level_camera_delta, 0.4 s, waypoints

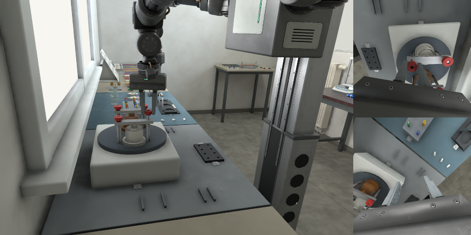R -94 207 1094, 0 100 0, 45 0 90, 60. L -82 244 761, 0 100 0, -100 0 4, 24. Base. Camera 454, 1 33 94, 100 -4 0

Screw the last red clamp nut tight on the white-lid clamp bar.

R500500500 L500513500500512501492 B500500500
